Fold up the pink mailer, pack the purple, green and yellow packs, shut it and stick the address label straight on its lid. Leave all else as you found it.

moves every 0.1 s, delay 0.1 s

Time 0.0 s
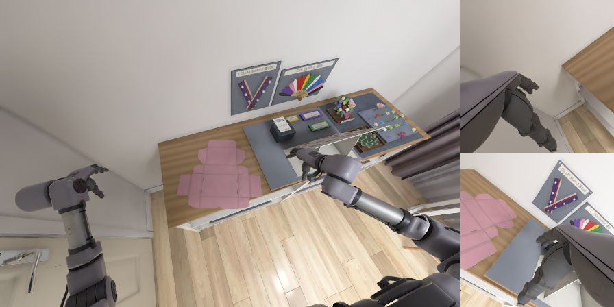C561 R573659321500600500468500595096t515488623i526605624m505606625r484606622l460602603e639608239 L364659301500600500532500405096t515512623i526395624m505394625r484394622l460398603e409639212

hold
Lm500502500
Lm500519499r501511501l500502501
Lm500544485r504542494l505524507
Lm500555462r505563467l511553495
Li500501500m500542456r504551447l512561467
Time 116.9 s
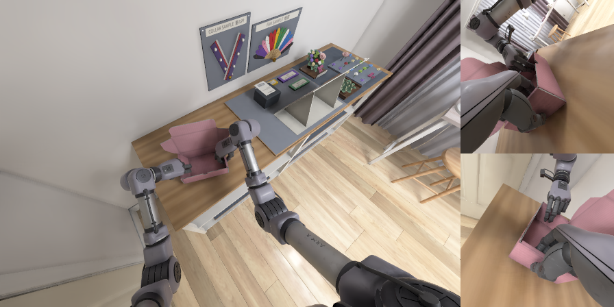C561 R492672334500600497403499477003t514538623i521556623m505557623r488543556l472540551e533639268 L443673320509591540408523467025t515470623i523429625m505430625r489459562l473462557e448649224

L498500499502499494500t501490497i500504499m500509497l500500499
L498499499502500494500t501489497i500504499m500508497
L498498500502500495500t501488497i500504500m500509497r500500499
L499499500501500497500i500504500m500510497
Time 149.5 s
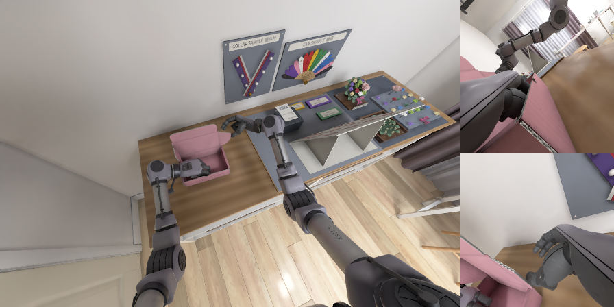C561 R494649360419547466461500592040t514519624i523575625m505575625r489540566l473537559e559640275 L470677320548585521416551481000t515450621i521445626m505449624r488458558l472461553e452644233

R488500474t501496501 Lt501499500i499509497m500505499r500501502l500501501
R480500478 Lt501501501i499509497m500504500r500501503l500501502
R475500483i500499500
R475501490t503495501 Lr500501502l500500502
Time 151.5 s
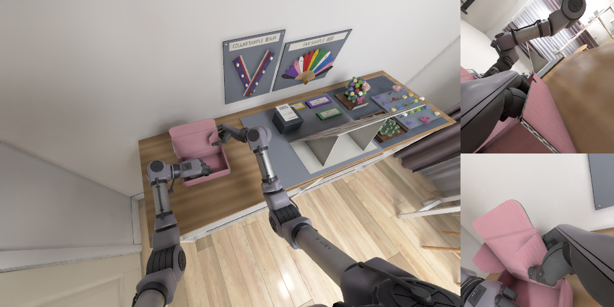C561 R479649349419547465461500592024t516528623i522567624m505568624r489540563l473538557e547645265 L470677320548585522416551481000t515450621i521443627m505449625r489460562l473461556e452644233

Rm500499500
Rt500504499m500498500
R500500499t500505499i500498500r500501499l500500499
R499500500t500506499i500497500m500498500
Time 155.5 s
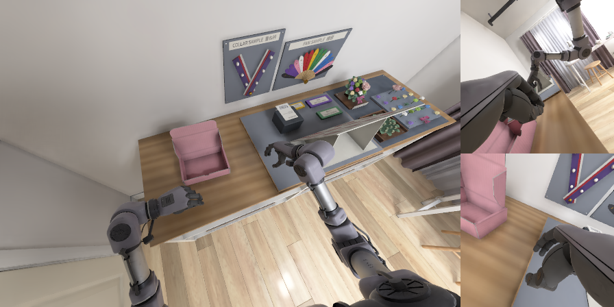C561 R548658328477597491465500594047t515516624i523578625m505578625r489540566l473537560e599647243 L470650279558579521428561468000t515455623i521446626m505450625r488459560l473461555e446657193

R544514485505502486500t500495500i500505500m500504500
R540513486505502486500t500493500i501507500m500506500
R524507492t500491500i501509500m500509500 Li500503499
R507503498501501497500
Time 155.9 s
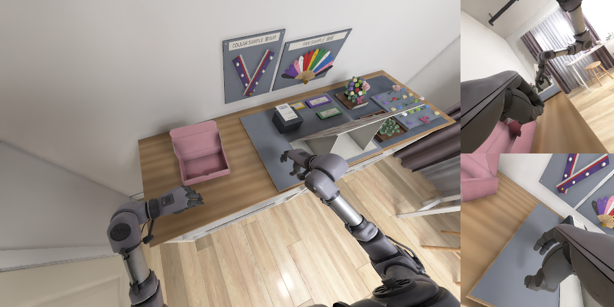C561 R567664322498600499468500595056t515511624i524583625m505583625r489540566l473537560e619636233 L470650279558579520428562468000t515455622i521446626m505450625r488459560l473461555e446657193

hold
R498500500
Lt500501500
R501497500 L501498500
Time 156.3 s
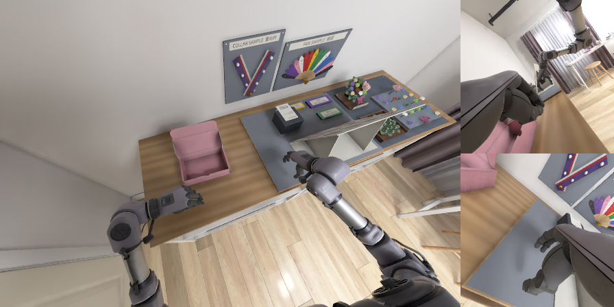C561 R569664322500600500469500595069t515505624i524589625m505589625r489540566l473537560e620634232 L470650279558579520428561468000t515455622i521446626m505450625r488459560l473461555e446657193

R500493500e503490501 L500493500e500493499
R500488500e501486500 L500488500m500499500e500486498
R500484500e499482499 L500484500e500481498
R500481500e500479500 L500480500e500480499
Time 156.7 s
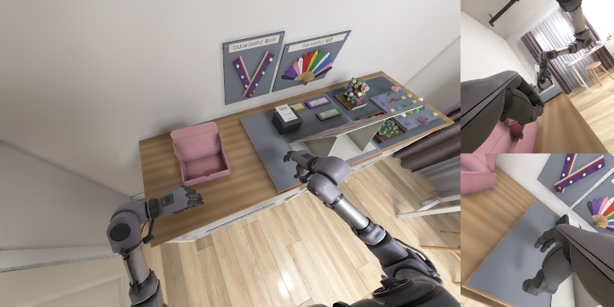C561 R569664322500600500469500595069t515505624i524589625m505589625r489540566l473537560e621634232 L470650279558579520428562468000t515455622i521446626m505451625r488459560l473461555e446657193

R500476500e503476502 L500476500e499479500
R500475500e505474503 L500475500t499501500e498479501
R500477500e503477502 L500477500e499479500
R499480500e500479501 L500480500e500480499
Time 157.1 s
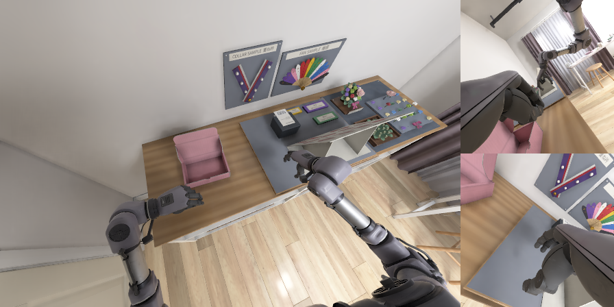C561 R569663322500600500469500595069t515505624i524589625m505589625r489540566l473537560e622632233 L470649279558579520428561468000t515455622i521446626m505450625r488459560l473461555e446657194

R499480500e500479501 L500480500i500502499e500480499
R500481500e500480500 L500481500t500501500e500480499
R500480500500500500500e500480500 L500480500e500480499
R500481500e499480500 L500481500e500479499
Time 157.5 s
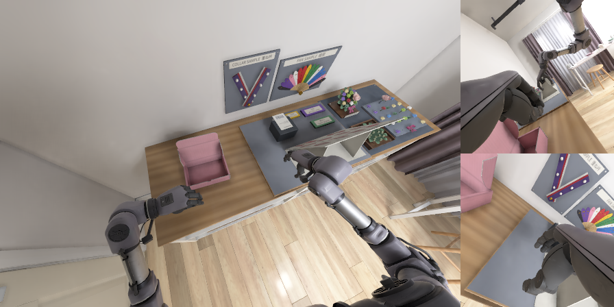C561 R569662322500600500469500595069t515505624i524589625m505589625r489540566l473537560e622632233 L470648279558579520428561468000t515455622i521446626m505450625r488459560l473461555e446657194

R500479500e500479500 L500479500m500499501e500479499
R500481500e500480500 L500481500e500480499
R500479500e501479501 L500479500e500480500
R500481500e500480500 L500480500e500480500
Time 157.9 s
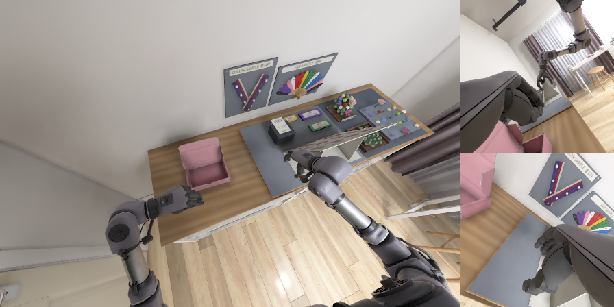C561 R569663322500600500469500595069t515505624i524589625m505589625r489540566l473537560e622632233 L470648279558579520428561468000t515456622i521446626m505450625r488459560l473461555e446657194

R500479500e500479501 L500479500e500480500
R500481500e499481500 L500481500e501480499
R500481500e499481500 L500481500e501480499
R500479500e500479501 L500479500e500479499
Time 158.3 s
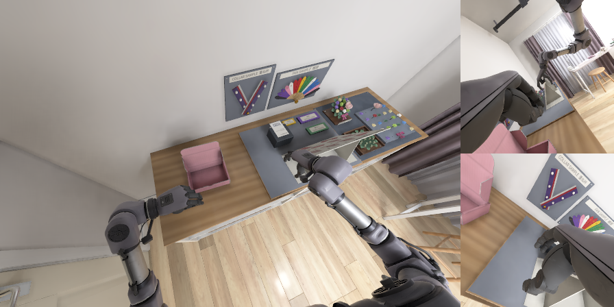C561 R569663322500600500469500595069t515505624i524589625m505589625r489540566l473537560e622632233 L470648279558579520428561468000t515456622i521446626m505450625r488459560l473461555e445657194

R500480500e500480500 L500480500m500500499e500480499
R500480500e499480500 L500480500e500480499
R500481500e499481500 L500481500e501480499
R500479500e500479501 L500479500e500479500
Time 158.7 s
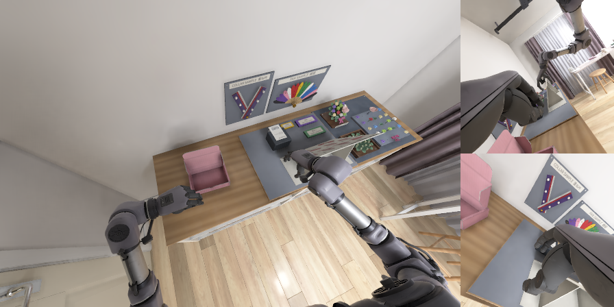C561 R569663322500600500469500595069t515505624i524589625m505589625r489540566l473537560e622631233 L470648279558579520428561468000t515456622i521446626m505450625r488459560l473461555e445656194

R500481500e499480500 L500481500m500501500e500480499
R500484500e496483498 L500484500e501480498
R500490500e495489497 L500490500e502484498
R500494500e497493499 L500494500e501491499
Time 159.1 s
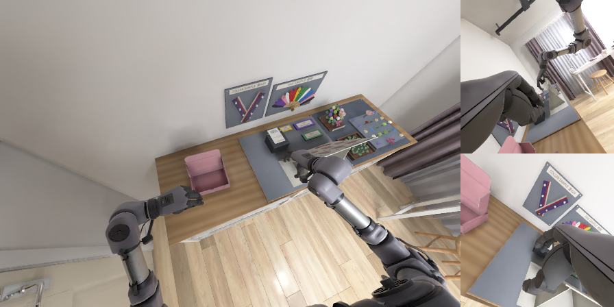C561 R569663322500600500469500595069t515505624i524589625m505589625r489540566l473537560e622633232 L470649279558579520428561468000t515456622i521446626m505450625r488459560l473461555e446657193

hold
hold
Li500503499
B504498500
B511493501
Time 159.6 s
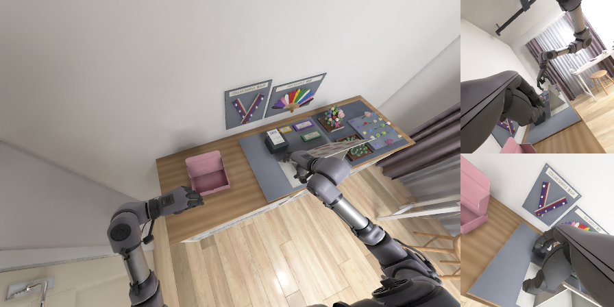C561 R569664322500600500469500595069t515505624i524589625m505589625r489540566l473537560e621634232 L470650279558579520428561468000t515456622i521446626m505450625r488459560l473461555e446657193

B520487502
B529481502
B536476502
R500499501 B542472503
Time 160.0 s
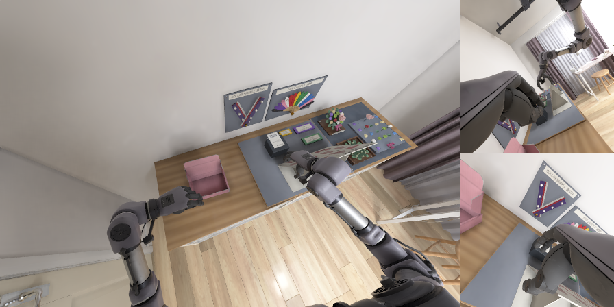C561 R569664322500600500469500595069t515505624i524589625m505589625r489540566l473537560e621634232 L470650279558579520428561468000t515456622i521446626m505450625r488459560l473461555e446657193

B546469504
B550466504
B553464504
B556462504
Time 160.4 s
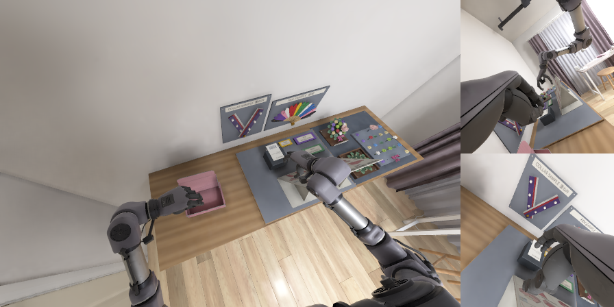C561 R569664322500600500469500595069t515505624i524589625m505589625r489540566l473537560e621634232 L470650279558579520428561468000t515456622i521446626m505450625r488459560l473461555e446657193

B558461504
B556463504
Lm500501500 B555464504
B552465504
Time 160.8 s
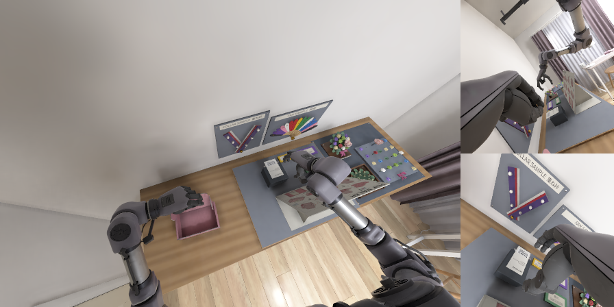C561 R569664322500600500469500595069t515505624i524589625m505589625r489540566l473537560e622634235 L470650279558579520428561468000t515456622i521446626m505450625r488459560l473461555e447657196

B547468504
B542472504
B537476503
B529480502
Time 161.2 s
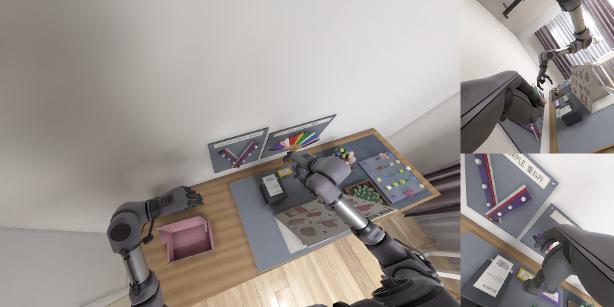C561 R569664322500600500469500595069t515505624i524589625m505589625r489540566l473537560e621634232 L470650279558579520428561468000t515456622i521447626m505451625r488459560l473461555e446657193

B521486501
L500500499 B513491501
hold
hold
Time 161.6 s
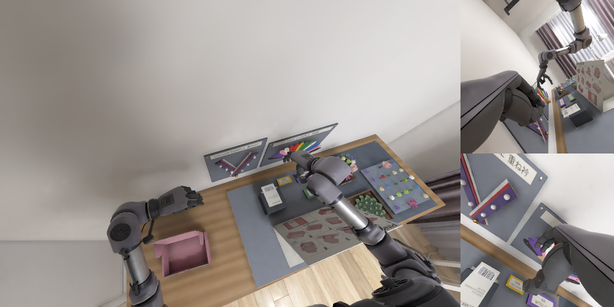C561 R569664322500600500469500595069t515505624i524589625m505589625r489540566l473537560e621634232 L470650279558579520428561468000t515456622i521447626m505451625r488459560l473461555e446657193

hold
hold
hold
hold
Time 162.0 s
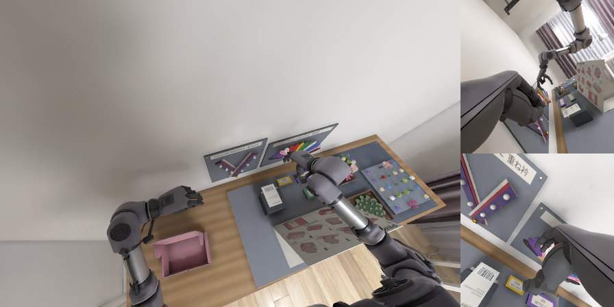C561 R569664322500600500469500595069t515505624i524589625m505589625r489540566l473537560e621634232 L470650279558579520428561468000t515456622i521447626m505451625r488459560l473461555e446657193

R513513505t500499500m500501500
R526527510
R533532512t500498500i500501500m500501500
R531531512t500499500
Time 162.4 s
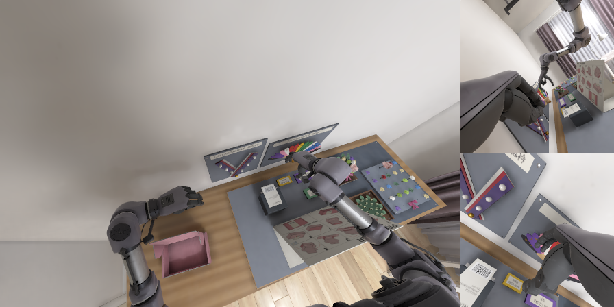C561 R574670324500600500469500595070t515504624i524589625m505590625r489540566l473537560e625629231 L470650279558579520428561468000t515456622i521447626m505451625r488459560l473461555e446657193

R531532511i500501500m500501500 Lm500501499
R531532511i500501500
R531532511t500499500i500501500m500501500
R531532512
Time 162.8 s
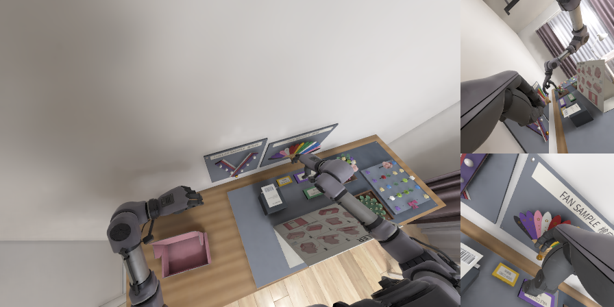C561 R588684329500600500469500595072t515503624i524590625m505591625r489540566l473537560e628626231 L470650279558579520428561468000t515456622i521447626m505451625r488459560l473461555e446657193

R531531512t500498500i500501500m500501500
R531531512t501499500
R530531511t501499500i500502500m500502500
R531532511i500501500m500501500
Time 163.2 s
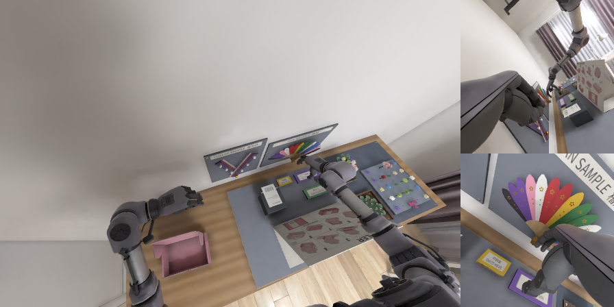C561 R602698334500600500469500595074t515502624i525591625m505591625r489540566l473537560e625630234 L470650279558579520428561468000t515456622i521447626m505451625r488459560l473461555e446657193

R530531511500499500500t500499500i500501500m500501500
R530532511i500501500m500501500
R529534510
R527533508
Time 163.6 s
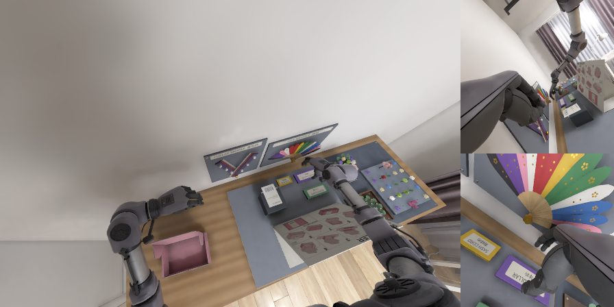C561 R615712339499600500468500595076t515501624i525593625m505593625r489540566l473537560e618634242 L470650279558579520428561468000t515456622i521447626m505451625r488459560l473461555e446657193

R516520504
hold
hold
hold
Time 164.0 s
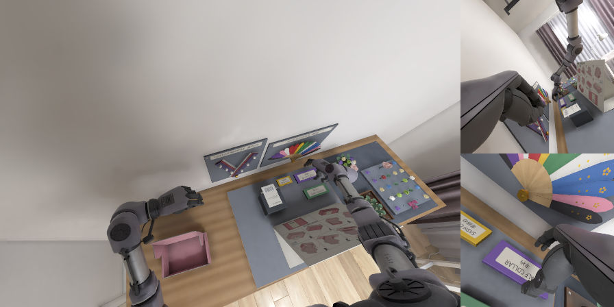C561 R622721342499600500468500595077t515501624i525593625m505593625r489540566l473537560e613636250 L470650279558579520428561468000t515456622i521447626m505451625r488459560l473461555e446657193

hold
hold
hold
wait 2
R497512497t500501500i500499500m500499500
